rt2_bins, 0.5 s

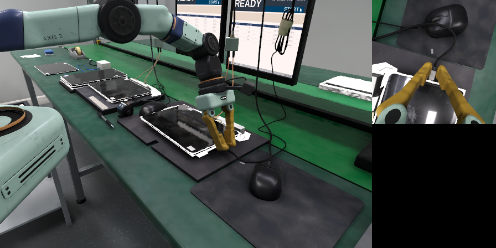R 248 -382 799, -32 -28 -91, -73 68 5, 11. Camera -237 -334 1090, 89 8 -45, 10 -100 1

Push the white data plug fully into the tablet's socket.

0 128 128 127 129 126 126 190
